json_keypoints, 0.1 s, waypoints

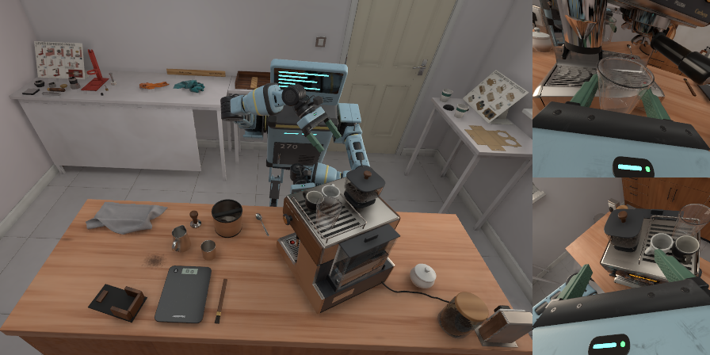R 543 52 486, 52 64 -57, 79 -62 3, 110. L 535 25 129, 97 21 -13, 21 -98 0, 72. Base. Camera 1421 -165 1075, -75 0 -66, -3 100 3
{"right": {"points": [480.7, -24.1, 554.5, 491.4, 92.2, 483.8, 593.8, 12.2, 487.3]}, "left": {"points": [418.9, 0.2, 144.3, 544.9, -20.2, 128.4, 525.6, 70.2, 128.6]}, "base": [0.0, 0.0, 0.000]}

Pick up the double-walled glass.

{"right": {"points": [481.0, -23.7, 554.4, 491.6, 92.6, 483.8, 594.1, 12.7, 487.3]}, "left": {"points": [425.6, -40.1, 138.9, 551.0, -50.3, 123.0, 530.4, 29.6, 123.1]}, "base": [-0.3, -0.2, 0.001]}
